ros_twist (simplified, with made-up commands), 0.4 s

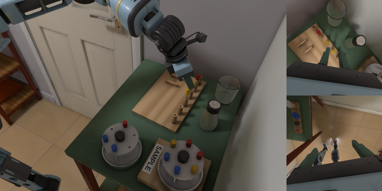R 359 -166 765, 0 0 -100, 0 -100 0, 110. L 659 318 984, 41 9 -91, 23 -97 0, 28. Base. Camera 564 -220 1474, -8 68 -73, 99 10 -1

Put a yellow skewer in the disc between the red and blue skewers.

right_twist: {linear: {x: 0.000, y: 0.000, z: 0.000}, angular: {x: 0.00, y: 0.00, z: 0.00}}
right_gripper: {position: 0.110}
left_twist: {linear: {x: -0.003, y: -0.002, z: -0.067}, angular: {x: 0.00, y: 0.00, z: 0.02}}
left_gripper: {position: 0.028}
cmd_vel: {linear: {x: 0.000, y: 0.000}, angular: {z: 0.000}}
